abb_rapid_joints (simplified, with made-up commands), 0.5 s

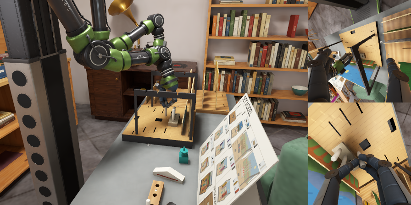R joints -55 20 68 -33 -85 -93, 408 176 101, -10 8 -99, -86 49 13, 0, tips 0 -9 145, 12 6 146, -12 4 146. L joints 47 -7 125 7 -106 -151, 318 379 249, 0 -56 -83, 36 77 -53, 126, tips 0 75 146, 12 -74 147, -12 -75 147. Torso joints 783. Base. Camera 564 -845 529, -19 91 -38, 98 21 0
T_ROB_R: MoveAbsJ [-55.0,19.7,68.2,-32.5,-84.6,-92.5], v10, fine, tool0;
T_ROB_R: g_MoveTo 0.0;
T_ROB_R: Set_thumb [0.0,-8.9,144.6];
T_ROB_R: Set_index [11.5,5.8,146.1];
T_ROB_R: Set_middle [-11.5,4.3,146.1];
T_ROB_L: MoveAbsJ [47.1,-7.2,125.0,7.3,-105.7,-151.3], v10, fine, tool0;
T_ROB_L: g_MoveTo 126.1;
T_ROB_L: Set_thumb [0.0,75.1,145.8];
T_ROB_L: Set_index [11.5,-73.8,146.6];
T_ROB_L: Set_middle [-11.5,-74.5,146.7];
Set_torso [782.7];
Set_base [0.0,0.0,0.0];

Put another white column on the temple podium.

T_ROB_R: MoveAbsJ [-53.9,26.0,60.3,-32.8,-84.3,-93.6], v80, fine, tool0;
T_ROB_R: Set_thumb [0.0,-6.5,143.7];
T_ROB_R: Set_index [11.5,3.5,145.3];
T_ROB_R: Set_middle [-11.5,2.8,145.6];
T_ROB_L: MoveAbsJ [47.1,-7.2,124.9,7.3,-105.7,-151.3], v10, fine, tool0;
T_ROB_L: Set_thumb [0.0,75.2,145.8];
T_ROB_L: Set_index [11.5,-73.9,146.6];
T_ROB_L: Set_middle [-11.5,-74.5,146.8];
Set_base [0.0,-0.1,0.0];
